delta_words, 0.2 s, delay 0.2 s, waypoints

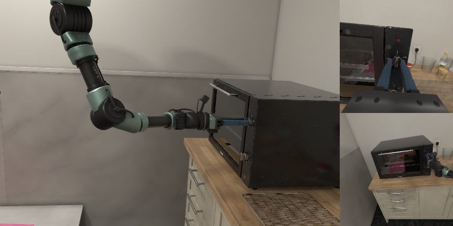R 288 289 1196, 99 0 14, 14 0 -99, 24. Camera 1465, 1 22 98, 100 -5 0

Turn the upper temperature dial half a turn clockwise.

R right 0 tipaway 0
